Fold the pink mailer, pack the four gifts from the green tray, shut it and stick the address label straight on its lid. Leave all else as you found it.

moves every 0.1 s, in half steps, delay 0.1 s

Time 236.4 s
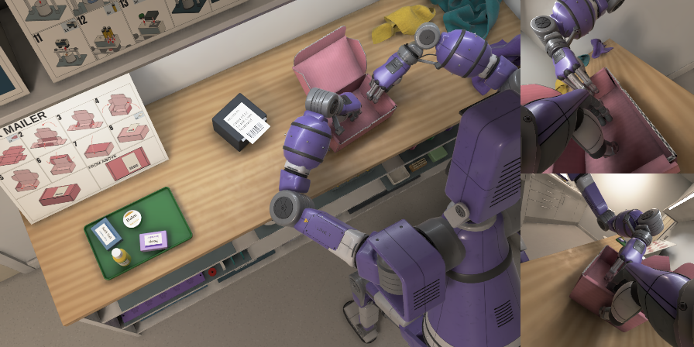C568 R596828448485598490420482442014t515535623i524564625m508564624r490543556e681790430 L569833428500600500419500441037t515479624i524427626m507427625r490460566e528810351

R504484505491500510500r500500499
R503480503492500512500t505537480i496480492m497481491
R501478504493500509500
R499484503496500506500 Li500499500
Ri499483493m499484492
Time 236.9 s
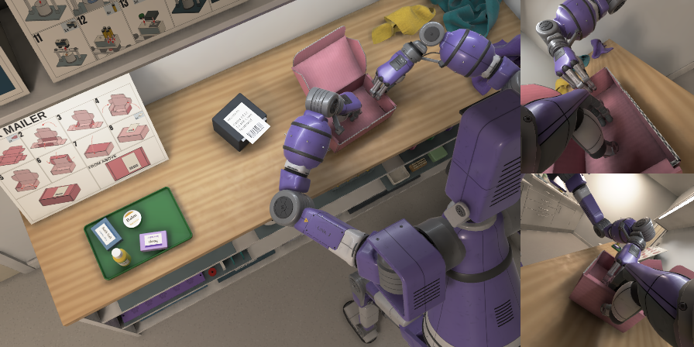C568 R596826448479596484422473443003t515540622i521559624m506559623r490543556e682790430 L569832428500600500419500441036t515480624i524429625m506428625r490460566e528810351

Li499498500
Li499498501m499497501
hold
R500492500t504534481m495483491 Li499497501
Lm500496501
R500500500500500500500 Li500497502
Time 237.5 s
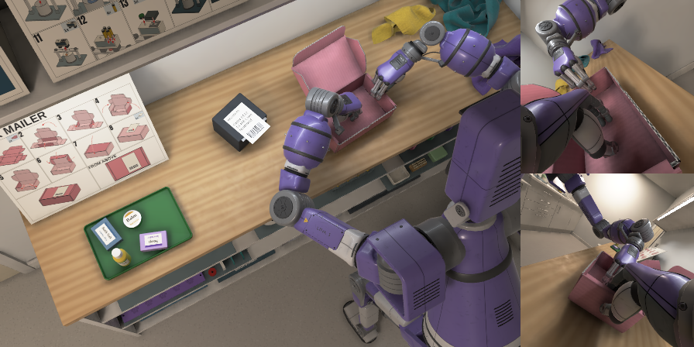C568 R596826448478596484422473444003t515540622i524558624m503558624r490543555e682790430 L569832428500600500419500441037t515480624i523428625m506428625r490460566e528810351

R499512503501500497500 Li500497502m501496502
R499520503502500495500 Li500497502
R498522501505500491500
R498528501508500488500
R496534500507500486500 Li500496501
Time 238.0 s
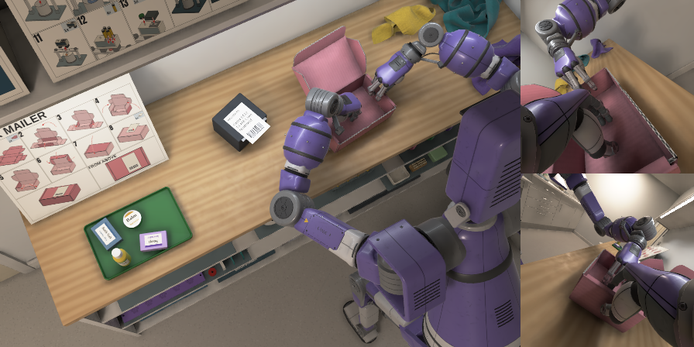C568 R596828448481597487421477443003t515539622i524557624m500557623r490543555e681790430 L569833428500600500419500441038t515479624i523428626m506426626r490460566e528810351

R498536501506502489500 Lm501499501
hold
R499536503500500494500
Li501496500
hold
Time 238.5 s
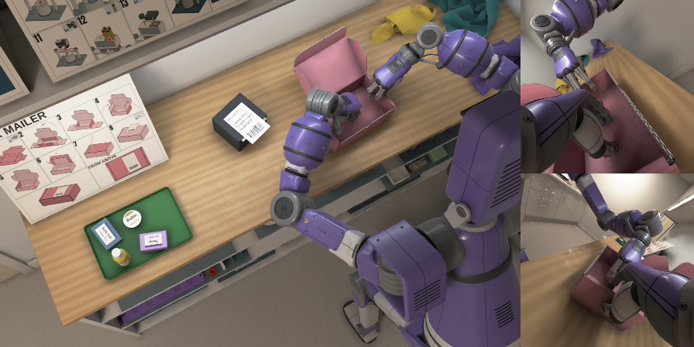C568 R596828448486599491420483442003t515540622i524557624m500557623r490543555e681789430 L569833428499600500419500441038t515480624i523428626m506426626r490460566e528810351

R498536501500500494500t502519492i498492497m503491496 Lm500500501
R498538501503500490500t499500500i500499500m500499500 Li501496501m500500501
Rt500499500i500501500m499501500 Lt501500500
R498536501501502493500t500499500 Li501495501
R501532502i500501500
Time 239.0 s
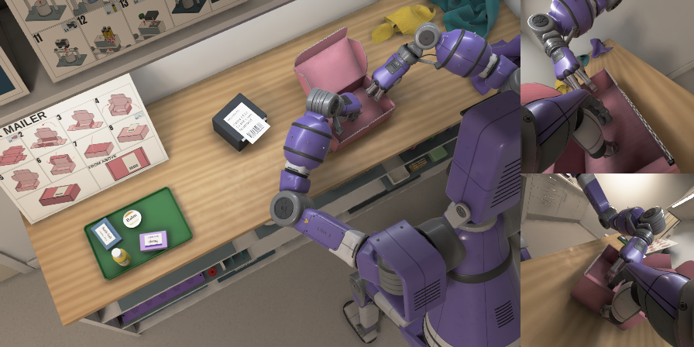C568 R595829448488599493420486441007t515536623i524558624m500558623r490543554e680788430 L569833428499600500419500441038t515480624i523427625m507426625r490460566e528810351

Rm500501500 Lm500501501
Rt500500499i500499500m501500500r500500503
Rt500497501i500499501m506501502r500497513
Rt500497501
Rt500496501i500498501m505499501r500498510 Lm500502501
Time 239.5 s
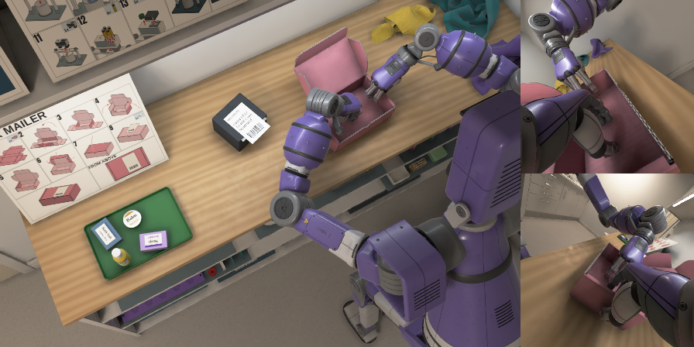C568 R595829448487599495420487442011t515533624i524558625m505560625r490540560e681788430 L569833428499600500419500441038t515480624i523427625m507426625r490460566e528810351

Ri500497501m502496501
Ri500501500m500496500r500501505 Li502495501
Li502494501
Rt502515496i498491497m499493496r500501504 Lm499502501
Rt504531488i497483494m499486492r500502501 Lt499499501
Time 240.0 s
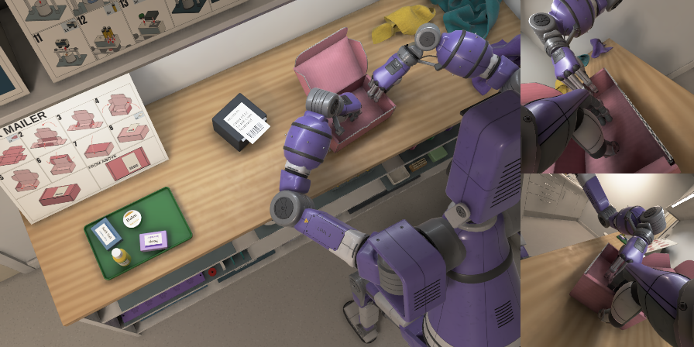C568 R595829448487599495420486442009t515533623i524558625m506557626r490539561e681788430 L569833428499600501419500441038t515480624i524428625m507426625r490460566e528810351

Rt505539480i496478490m499481488r500502499
Rt505535481r500501499 Lt499499500
Ri496479490m499481489r500501498 Li501495501
Rt505535480r500501498 Lm500503500
hold
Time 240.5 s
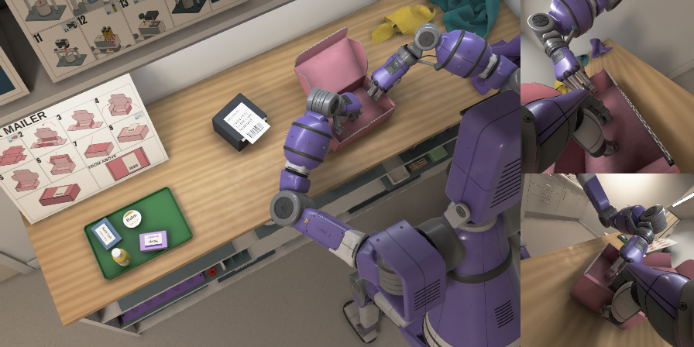C568 R595829448488599494420487442003t515537623i523555625m506555624r490543557e680788430 L569833428499600500419499441037t515479625i524427625m506426625r490460566e528810351

Lt500501500
Li500495501
Lm500503500
hold
Rt502519493i498489496m499491496
Rt500499500i500499500m500499500 Lt501501500m500503500
Ri500501500m500501500
Rt500499500i500502500m500502500
Rt500500499i500502500m500502500r500500501
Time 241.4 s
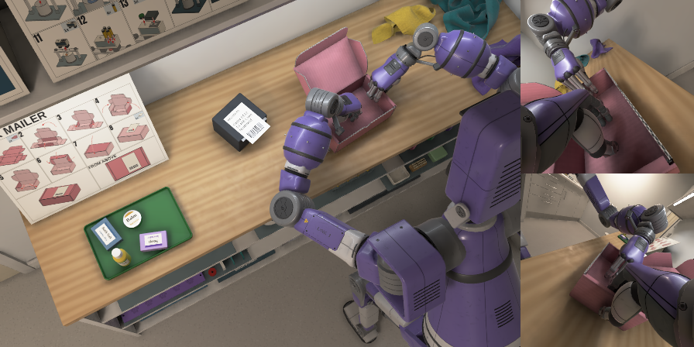C568 R595829448489599494420487442008t515534623i523556625m506556624r490544556e680788430 L569833428500600500419500441037t515479624i524426625m506429625r490460566e528810351

Rt500499500i500503500m500503500
Rt500492500i500510500m500509500r500498505 Li500496501
Rt500488501i500512500m500511500 Lm500500501
R507528501496500495500t500490501m500509501r500498508 Lt500501500m500499500
Rt500497501m500505501r500498512
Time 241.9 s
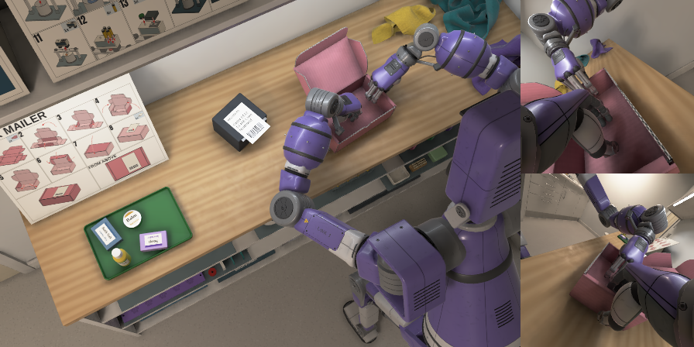C568 R595829448488599495420487442030t515523624i523568625m506568625r490542558e681788430 L569833428500600500419500441037t515480624i524427625m506429625r490460566e528810351

Rr500498512
Rr500499511 Li500496501
R500528500r500501511 Lm500498501
R499520498
R499504498
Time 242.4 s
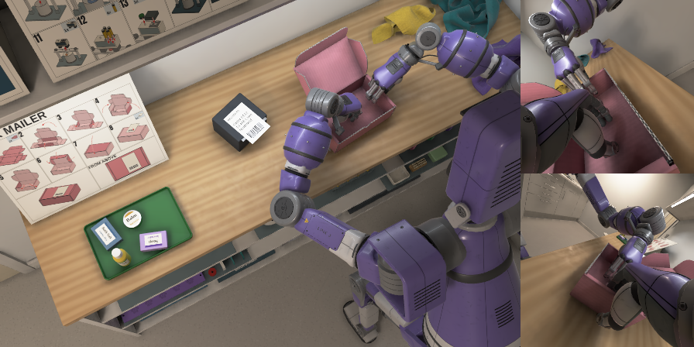C568 R596828448487599494419486442031t515524624i523570625m506570625r490539566e681788430 L569833428500600500419500441037t515480624i524427625m506428625r490460566e528810351

R499486498r500502508e493482503
R498464501r500502504
R501442502r500500498 Lm500497501
R501444502r500499494
R499452503r500499494
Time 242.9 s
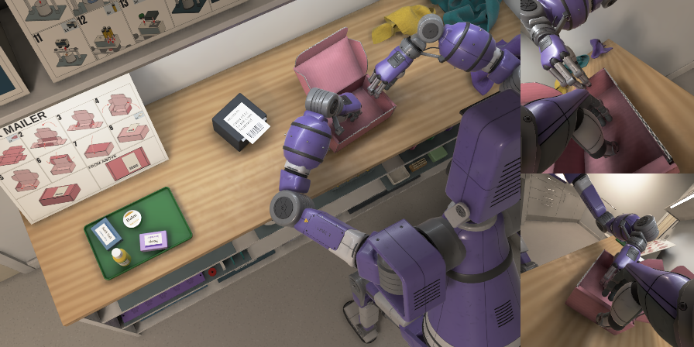C568 R596817447490599493420488442031t515524624i523570625m506570625r490540571e680782431 L569833428500600500419500441038t515480624i524427625m506428625r490460566e528809351

R499468503r500500496 Lt500499500
hold
R499500503 Li499497501
Lm500496501
hold
R509492501500504500500 L496514500t500506500i499491500m500490500
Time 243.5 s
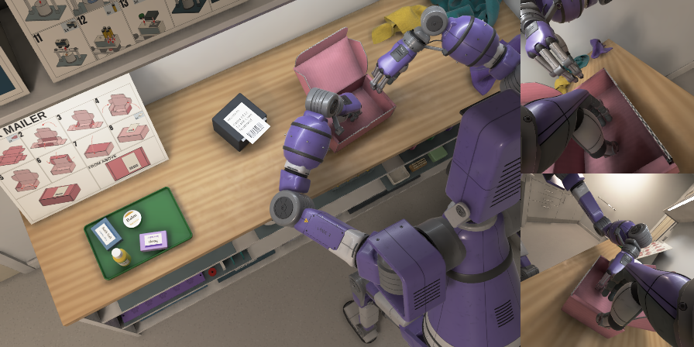C568 R596812447490599493419488442031t515524624i523570625m506570625r490540567e679780431 L569833428500600500419500441037t515479624i524426625m506427625r490460566e528809351

R526476496499510498500 L496494500t500513500i499484500m500483500
R559466485499520498500e576480485 L498460501i499481499m500481499
R595470473500532496500e620480465 L501416502i500490499m500490499
R621476464500542496500e640484446 L500394494498494501500i501501500m500501500
R628478464500544496500e643486426 L497392482497484497500i501506501m500505501
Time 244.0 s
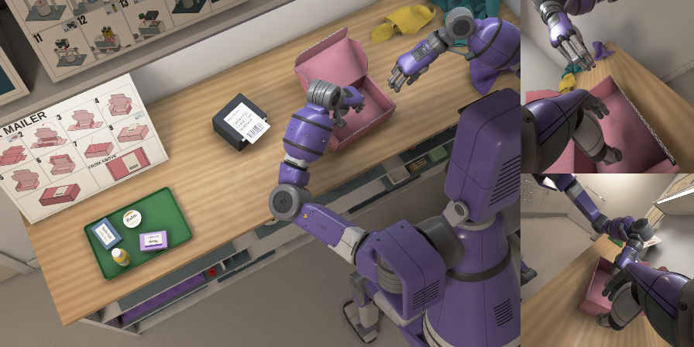C568 R615805443492600496408491462031t515524624i523570625m506570625r490540567e703776424 L568818427498600498420497440068t515492624i523409625m506410625r490460566e527802354

R628480464500546494500 L492408464494470491500m500505501
R628478464500546494500 L486426449492454486500
R627482462497544493500 L484454444490450485500
R626478465500544494500 L488466453491460488500
R624480465500542494500e576502383 L493480473495474493500
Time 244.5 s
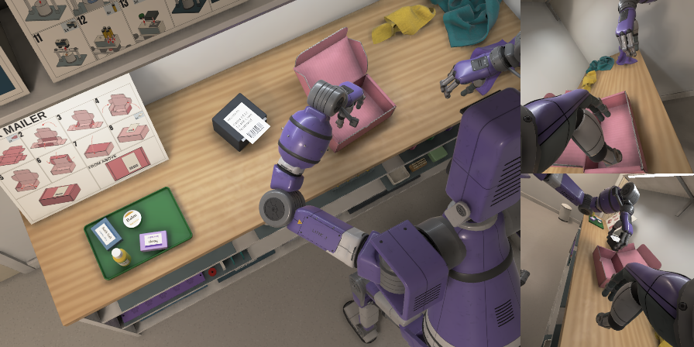C568 R649800433496600499400496503031t515524624i523570625m506570625r490540567e734773397 L566800415510599493446500416063t515493624i524414626m506414626r490460566e520796346

R626478465500544494500 L497492488
R610482469498538494500
R592484476498532494500
R561490484499522496500
R524496495
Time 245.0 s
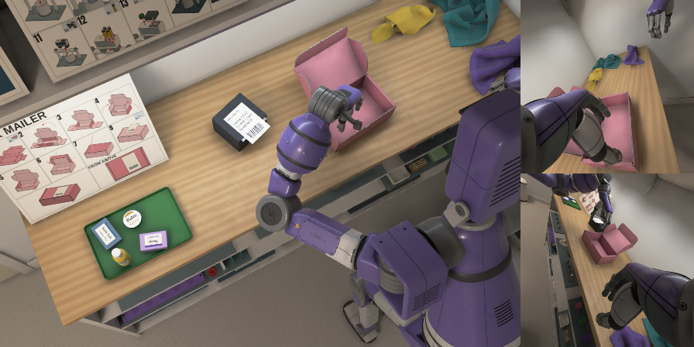C568 R675795426499600500406499535031t515524624i523570625m506570625r490540567e745775370 L566799414512599493451500413063t515492624i524414626m506414626r490460566e519796346

hold
hold
R500500500 L500500500
hold
hold
R502500499
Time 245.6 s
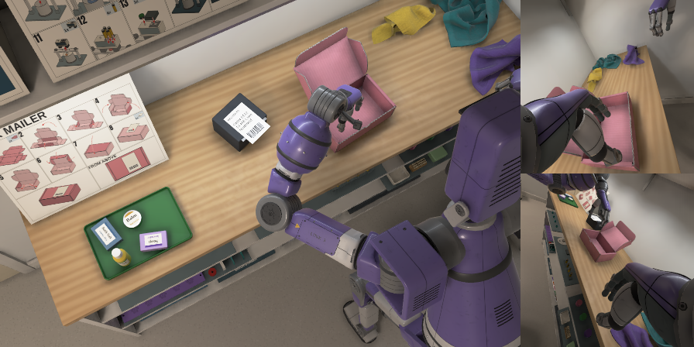C568 R676795426500600500406500535031t515524624i523570625m506570625r490540567e746775370 L566799414512599493450500413063t515492624i524414626m506414626r490460566e519796346

hold
R501498497
hold
R500500500
hold
B500502500
B501506500
